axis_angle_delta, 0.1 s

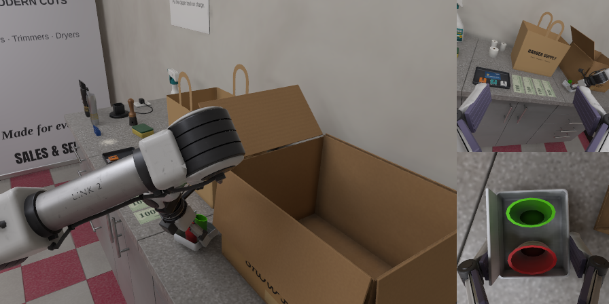R 453 -447 30, 43 -19 -88, -39 -92 0, 79. L 545 280 366, 48 -87 -11, -80 -48 36, 96. Camera -280 -725 648, 88 22 -43, 24 -97 0

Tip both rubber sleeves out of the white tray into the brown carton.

right position: 1.2 1.3 3.3; rotation: 0.03 0.06 -1.00 1.0; gripper: 6.5
left position: 0.0 0.0 0.0; rotation: -0.71 -0.70 0.10 0.1
